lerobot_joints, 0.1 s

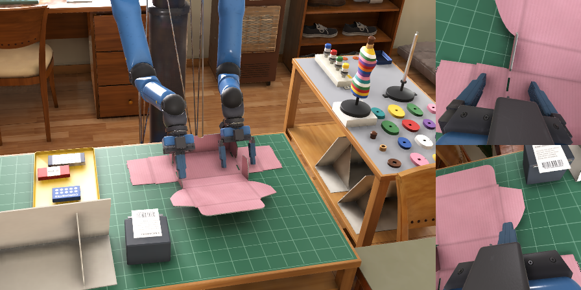R joints -10 37 69 -7 -63 10, 790 -115 81, 69 1 -72, 1 -100 0, 0. L joints -14 23 87 -9 -76 14, 679 105 21, 57 1 -82, 2 -100 0, 94. Torso joints 588. Base. Camera 2184 -420 1190, -79 23 -57, 24 97 6
{"right_j1.pos": -10.1, "right_j2.pos": 37.4, "right_j3.pos": 69.3, "right_j4.pos": -7.1, "right_j5.pos": -63.3, "right_j6.pos": 10.0, "right_grip.pos": 0, "left_j1.pos": -13.5, "left_j2.pos": 22.7, "left_j3.pos": 87.0, "left_j4.pos": -8.6, "left_j5.pos": -75.8, "left_j6.pos": 14.3, "left_grip.pos": 100, "t1.pos": 587.6, "forward.pos": 0.0, "left.pos": 0.0, "turn_left.pos": 0.0}

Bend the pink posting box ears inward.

{"right_j1.pos": -10.3, "right_j2.pos": 35.2, "right_j3.pos": 72.1, "right_j4.pos": -7.2, "right_j5.pos": -63.9, "right_j6.pos": 10.1, "right_grip.pos": 0, "left_j1.pos": -13.6, "left_j2.pos": 22.3, "left_j3.pos": 86.3, "left_j4.pos": -8.5, "left_j5.pos": -75.7, "left_j6.pos": 14.4, "left_grip.pos": 100, "t1.pos": 587.0, "forward.pos": -0.3, "left.pos": -0.1, "turn_left.pos": 0.0}
